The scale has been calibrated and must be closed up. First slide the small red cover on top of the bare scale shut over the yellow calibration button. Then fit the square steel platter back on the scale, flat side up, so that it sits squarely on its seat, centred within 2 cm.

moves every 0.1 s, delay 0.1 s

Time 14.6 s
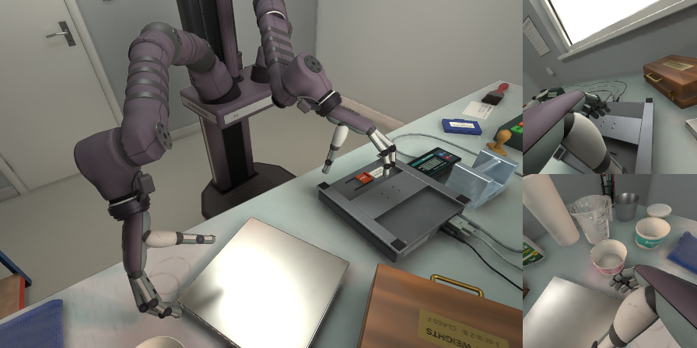C539 R459614328567574503456543421114t515476637i521609641m504609641r487610636l472611618e434544440 L545608387506594467407517531114t515524637i521391641m504391640r487390636l472389618e501539505

L456492500491487519500
L456492498491488519500
L456493497491488518500
R500498502 L458493496491488518500
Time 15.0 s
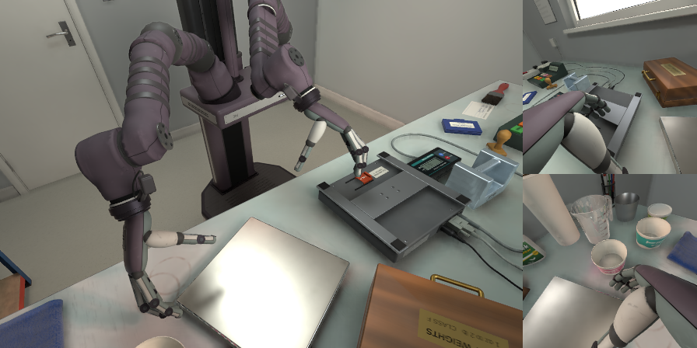C539 R460614328567574503456543421114t515476637i521609641m504609641r487610636l472611618e435544440 L527605386490589457401496514114t515525637i521391641m504391640r487390636l472389618e497536507

L458493495491488518500
L459494495491488518500
L460495494491488518500
L460495493492488518500
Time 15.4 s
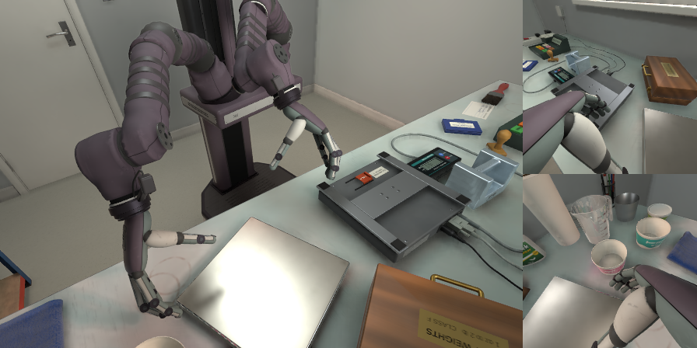C539 R460614328567574503456543421114t515476637i521609641m504609641r487610636l472611618e435544440 L514603384480582447402478503114t515525637i521391641m504391640r487390636l472389618e494536508

L461496491492488518500
L462496491491488519500
L463497491491487519500
L464498491491487518500
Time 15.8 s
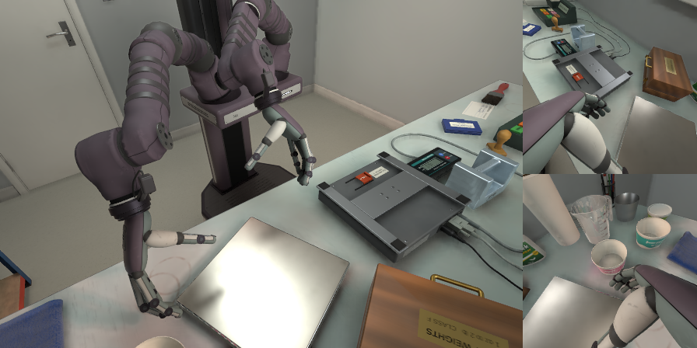C539 R460614328567574503456543421114t515476637i521609641m504609641r487610636l472611618e435544440 L499601380471570435411455492114t515525637i521391641m504391640r487390636l472389618e491538507

L464500491491487518500
L465504492491488518500
L470513494491488518500
L478521496491488518500
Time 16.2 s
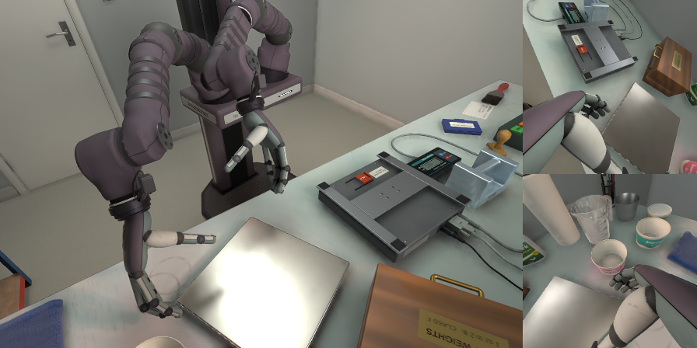C539 R460614328567574503456543421114t515476637i521609641m504609641r487610636l472611618e435544440 L486601376468557424424436484114t515525637i521391641m504391640r487390636l472389618e487541507

L488525499492490515500
R501499502 L495522501494493511500
L499513502496496506500
L501506502498498503500
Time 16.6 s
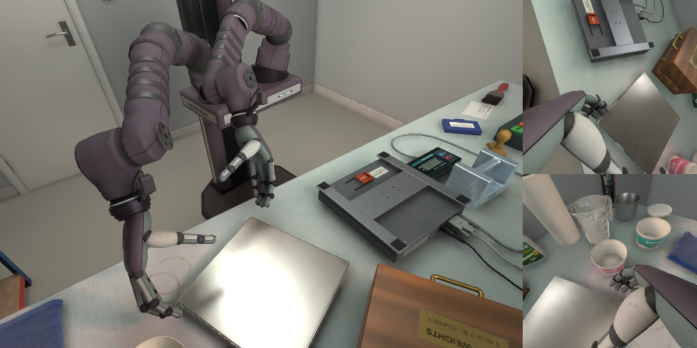C539 R460614328567574503456543421114t515476637i521609641m504609641r487610636l472611618e435544440 L482608374469544416438423483114t515525637i521391641m504391640r487390636l472389618e484543507

R500498502 L501501502
hold
hold
hold
R500509502 L500509502e495510497
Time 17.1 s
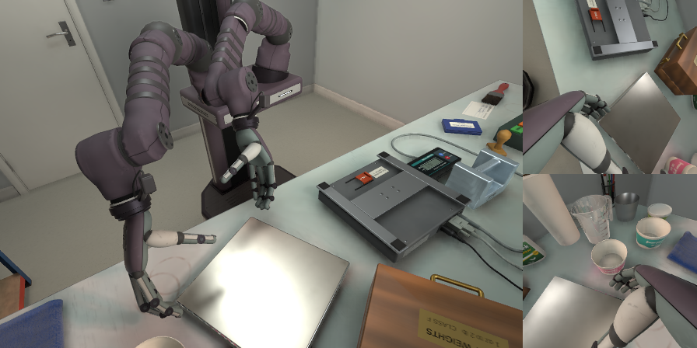C539 R460614328567574503456543421114t515476637i521609641m504609641r487610636l472611618e435544440 L482609374469543415440422483114t515525637i521391641m504391640r487390636l472389618e483543507

R501519502 L500519501e492517496
R501526503 L499526500e492522494
R503524505 L498524498e495523493
R505516510 L495517494
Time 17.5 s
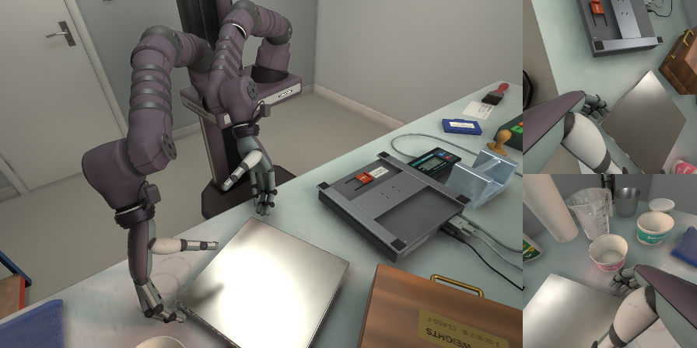C539 R460621328567574503456543421114t515476637i521609641m504609641r487610636l472611618e435546439 L482615374469543415440422483114t515525637i521391641m504391640r487390636l472389618e482546507

R508509516 L492510490
R506502520500502500500 L494504494500502500500
R503500525500504500500 L497500503500504500500
R500500533501507500500 L501499514499508501500
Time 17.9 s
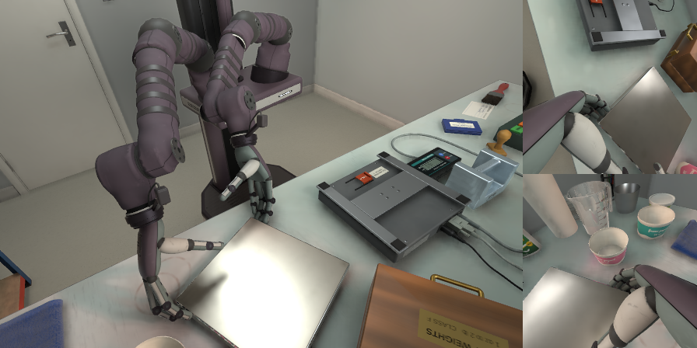C539 R461624332567575501455542421114t515476637i521611640m504614640r488615635l472611618e435543440 L481619372469544416439423482114t515525637i521389640m504388640r487390636l472389618e481553504

R498500541502510500500m499494501r499494501 L503499524499511501500m500503501
R496501549502512499500i499496501m499492501r499492502 L505499531499513502500i499503501m499504501
R495501555502514499500m499490502r499491502 L506498536499515502500m499506502
R495501557502515499500i499495501m500489502r500490502 L505498537498516502500i499504501
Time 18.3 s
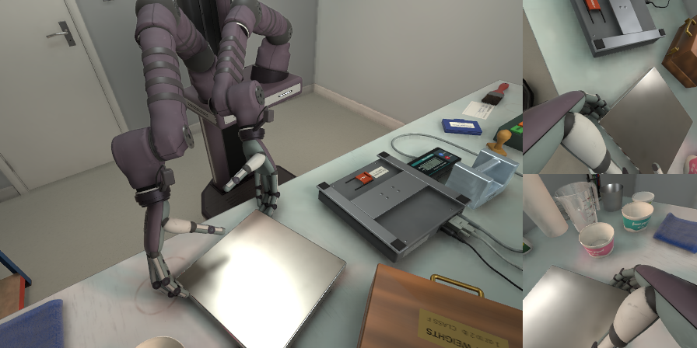C539 R459624343566575493446541427114t515475637i521612640m504615639r488616634l472611618e435529447 L483619380460545420437423488114t515525637i522388640m505387639r487390636l472389618e483543507

R496501558502515499500m500489502r500489502 L505498537498517502500i499505501m499507502
R497501558502515499500i500495501m500489501 L505499535498517502500m499508502
R498500556502515499500m499488501r500489503 L505499533498517502500i499505502m499509502
R499500548502513498500r500489503 L502499527498515502500i499505502m499509502
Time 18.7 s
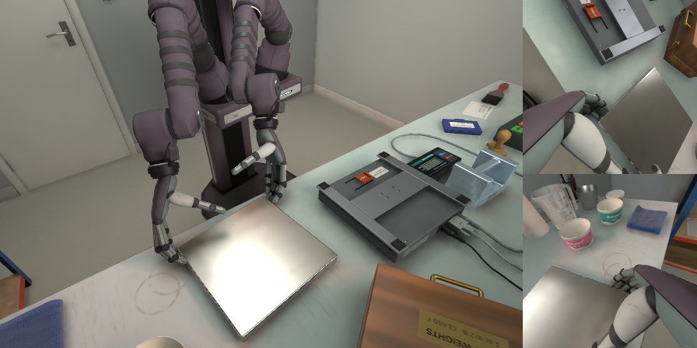C539 R456624360564575481434541437114t515475637i521610640m504613640r488613635l472611618e441515458 L486619392447545428436423499114t515525637i521389640m504387640r487390636l472389618e491529512

R500500536502510498500m499488501r499489503 L501498521498512502500m500510502
R495499518r499489502 L503498517i499506501m500510502
R492499502m500488501r500489502 L508497514m500511502
R495498489503500498500i500499501m500490501 L512497504499500502500
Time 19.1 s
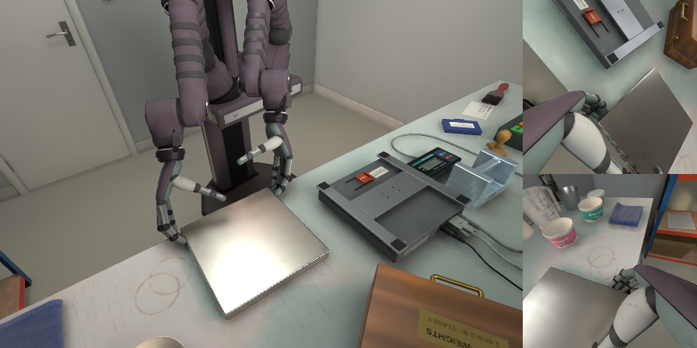C539 R454624370562575475428542445114t515475637i521607641m503608640r487609636l472611618e447509466 L489619400440545434436423506114t515524637i521391641m504389641r488390636l472389618e500523515

R502496480504499497500i500502500 L515497490499495501500
R511495471506498495500i500503500m500499501r500499500 L519499474500489499500i501498500m500503500
R517495463508497494500i500502499m500507500r500507499 L523500462501485498500i501496499m500495499
R521495458509497493500m500509499r500508498 L526500456501483497500m500493498e482539477
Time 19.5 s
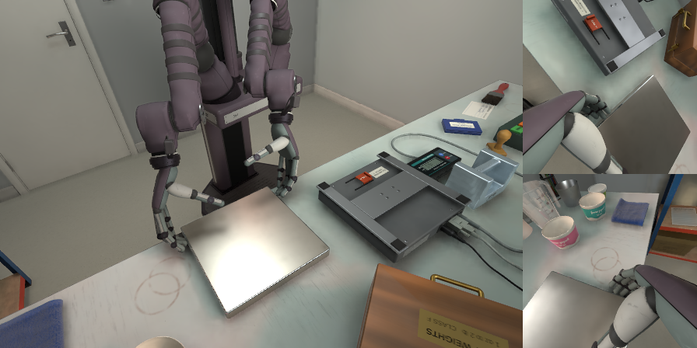C539 R455623363565573480430547446114t515475637i521609641m504600642r487602638l472611618e444512462 L494619395444545430436423502114t515525637i521393641m504398642r488390636l472389618e501524514

R522495457509497493500r500507499 L527499454501482497500e487545475
R520495463507497493500r500503499e492534471 L524499459501484497500m500497499
R515495470505498494500 L519498467501486498500
R509496482503499496500 L512498481
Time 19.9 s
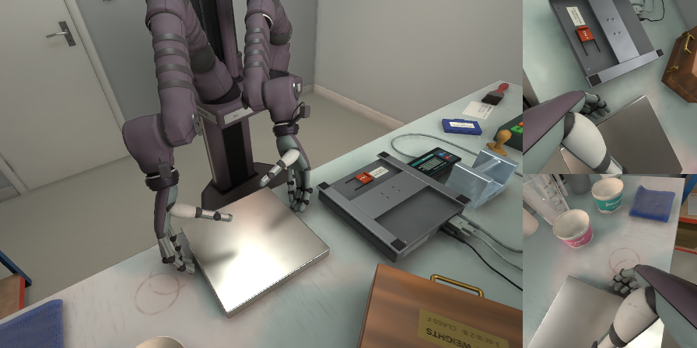C539 R462622351571570488435557449114t515475637i521609640m504609640r487610636l472611618e441522452 L502619381458547423434425490114t515525637i521391640m504391640r488390636l472389618e496537507

L506498492500495499500
hold
hold
hold
